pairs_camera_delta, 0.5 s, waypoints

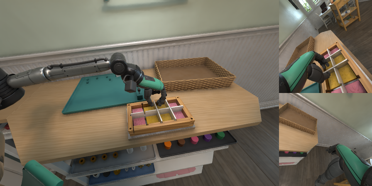R 477 -17 114, 7 77 63, 39 -60 70, 96, tips 15 -12 123, 21 106 124, 4 106 125, -13 107 122, -28 104 102. L 68 42 435, 14 77 63, -97 24 -7, 15, tips 15 -32 124, 24 -62 126, 7 -62 125, -10 -40 65, -22 -40 58. Base. Head 23 29. Camera 388, -8 -78 -63

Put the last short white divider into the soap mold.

R: position x=+0 y=+0 z=+0 | L: position x=-49 y=-69 z=+51 rotation rx=-4.0 ry=-17.1 rz=-15.2 grip=-1 thumb thumb_x=+0 thumb_y=+0 thumb_z=+0 index index_x=+0 index_y=+0 index_z=+0 middle middle_x=+0 middle_y=+0 middle_z=+0 ring ring_x=+0 ring_y=+0 ring_z=+1 little little_x=+1 little_y=+0 little_z=+2 | base forward=+0 left=+0 turn_left=+0.0 | head pan=+0.2 tilt=+0.0
